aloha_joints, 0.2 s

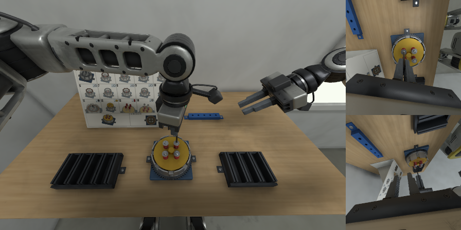R joints 80 78 -79 107 134 -70 111, 390 -230 1051, 0 77 -64, -100 0 0, 22. L joints 100 15 -91 113 99 -88 -10, 323 -6 1019, 0 0 -100, -96 29 0, 4. Torso joints 432. Base. Head 0 47. Camera 119 0 1304, 68 0 -73, 0 -100 0
[1.739, 0.269, -1.585, 1.964, 1.733, -1.539, -0.174, 0.04, 1.395, 1.369, -1.372, 1.875, 2.342, -1.218, 1.933, 0.20, 0.432, 0.000, 0.000, 0.000, 0.002, 0.821]

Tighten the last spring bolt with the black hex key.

[1.714, 0.266, -1.573, 1.960, 1.712, -1.552, -0.459, 0.00, 1.396, 1.369, -1.372, 1.873, 2.343, -1.219, 1.933, 0.20, 0.431, 0.000, 0.000, 0.000, 0.002, 0.820]
